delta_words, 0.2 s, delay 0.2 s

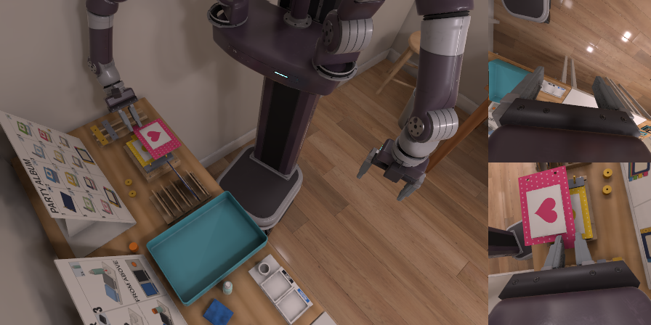R -335 874 715, 37 80 -47, -78 -1 -63, 23. L 372 655 383, 0 100 0, 82 0 -57, 94. Base. Camera 1765, 5 83 55, 100 -6 0

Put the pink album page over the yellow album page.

R right 2 down 6 away 1 cw 1 tipright 1 close 23 L right 0 B500500500
